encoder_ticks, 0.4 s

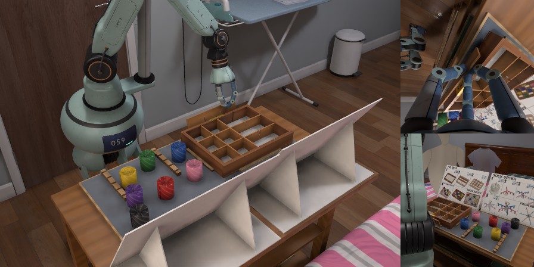R joints -59 18 120 -42 35 93, 261 354 76, 28 0 -96, 96 0 28, 0, tips 0 -9 146, 5 5 145, -5 5 145. Torso joints 221. Base. Camera 1298 -524 869, -67 48 -56, 59 80 -1
1373,2257,3413,1571,2448,3106,0,0,-9,146,5,5,145,-5,5,145,221,0,0,2048

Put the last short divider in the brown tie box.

1472,2247,3250,1921,2625,2827,34,0,18,127,-26,-15,115,24,-14,117,221,0,0,2048
